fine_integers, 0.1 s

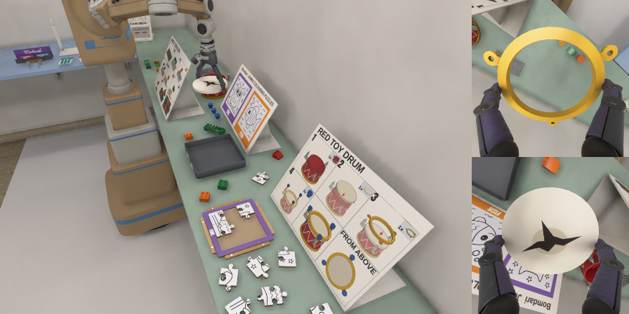R 356 -418 201, 0 1 -100, -39 92 1, 126, tips 0 -82 142, 0 80 142. L 342 288 345, 0 0 -100, -57 82 0, 126, tips 0 87 138, 0 -85 140. Base. Camera -24 -1572 765, 31 72 -63, 91 -41 -2
35580,-41795,20057,-6184,30768,98,12610,0,-8166,14160,0,8017,14221,34215,28751,34549,9338,-29979,-1,12610,0,8689,13811,0,-8488,13967,0,0,0

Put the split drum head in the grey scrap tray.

33423,-47416,20108,-7268,30593,-2,12610,0,-7011,14621,0,6152,14848,34201,28728,34579,9340,-29989,-14,12610,0,7420,14400,0,-6772,14678,1,-6,0
